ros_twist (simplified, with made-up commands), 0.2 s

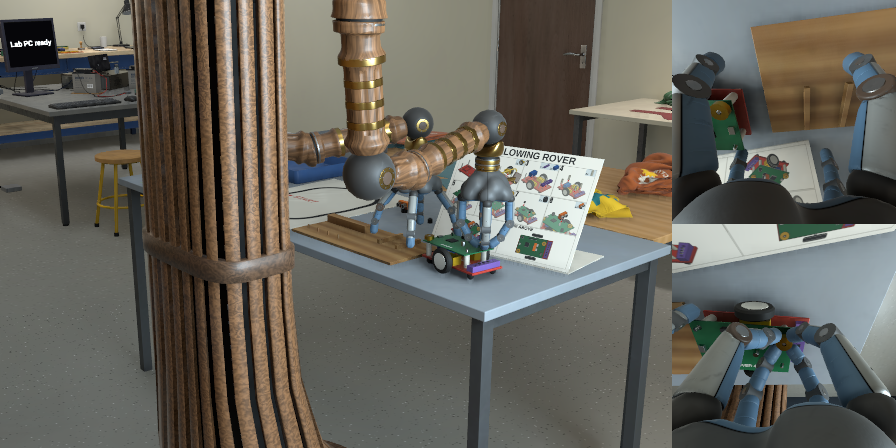R 531 -190 859, 0 0 -100, -72 -69 0, 18, tips 0 -18 178, 19 0 178, 0 19 178, -19 0 178. L 509 27 845, 0 0 -100, -62 78 0, 195, tips 0 110 178, 110 0 178, 0 -110 179, -110 0 178. Base. Camera -1030 -1512 1467, 61 74 -27, 77 -64 -1

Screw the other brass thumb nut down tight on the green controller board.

right_twist: {linear: {x: 0.000, y: 0.000, z: 0.000}, angular: {x: 0.00, y: 0.01, z: -0.78}}
right_gripper: {position: 0.003}
right_thumb: {thumb_x: 0.000, thumb_y: 0.000, thumb_z: 0.000}
right_index: {index_x: 0.000, index_y: 0.000, index_z: 0.000}
right_middle: {middle_x: 0.000, middle_y: 0.000, middle_z: 0.000}
right_ring: {ring_x: 0.000, ring_y: 0.000, ring_z: 0.000}
left_twist: {linear: {x: 0.000, y: 0.000, z: 0.000}, angular: {x: 0.00, y: 0.00, z: 0.00}}
left_gripper: {position: 0.195}
left_thumb: {thumb_x: 0.000, thumb_y: 0.000, thumb_z: 0.000}
left_index: {index_x: 0.000, index_y: 0.000, index_z: 0.000}
left_middle: {middle_x: 0.000, middle_y: 0.000, middle_z: 0.000}
left_ring: {ring_x: 0.000, ring_y: 0.000, ring_z: 0.000}
cmd_vel: {linear: {x: 0.000, y: 0.000}, angular: {z: 0.00}}
